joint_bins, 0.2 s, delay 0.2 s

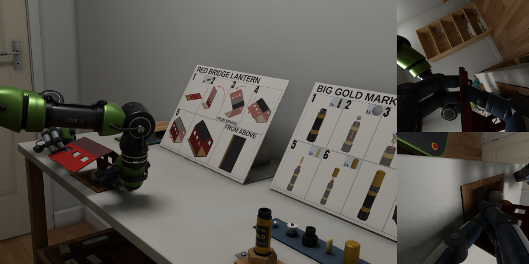R joints -7 18 64 8 -83 -108, 512 -55 797, -29 68 -67, -27 61 74, 0, tips 0 30 137, 12 29 155, -12 28 155. L joints 7 -14 92 53 -70 -129, 382 36 875, -3 -100 -9, 50 7 -86, 0, tips 0 7 127, 12 -10 131, -12 -6 129. Torso joints 692. Base. Camera 440 -1142 1236, 25 93 -26, 97 -25 2

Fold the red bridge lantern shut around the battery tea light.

128 128 128 128 128 128 0 128 128 128 128 128 128 128 128 128 124 124 137 118 143 118 0 128 128 128 128 128 128 128 128 128 128 128 128 128
